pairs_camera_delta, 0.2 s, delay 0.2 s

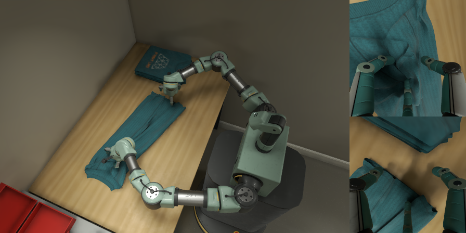R -27 -145 1573, -3 20 98, 91 40 -6, 116, tips 0 -66 147, 57 33 147, -57 33 147. L -333 223 1369, -41 34 85, -83 -52 -20, 65, tips 0 41 147, 35 -20 146, -36 -20 147. Base. Camera 1297, -3 -54 -84

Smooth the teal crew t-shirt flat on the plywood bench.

R: position x=-23 y=+22 z=-39 rotation rx=-7.1 ry=+2.2 rz=+2.6 grip=+3 thumb thumb_x=+0 thumb_y=+0 thumb_z=+0 index index_x=+1 index_y=+1 index_z=+0 middle middle_x=-1 middle_y=+1 middle_z=+0 | L: position x=+0 y=+0 z=+0 rotation rx=+0.0 ry=+0.0 rz=+0.0 grip=-1 thumb thumb_x=+0 thumb_y=+0 thumb_z=+1 index index_x=+0 index_y=+0 index_z=+1 middle middle_x=+1 middle_y=+1 middle_z=-1 | base forward=+0 left=+0 turn_left=+0.0
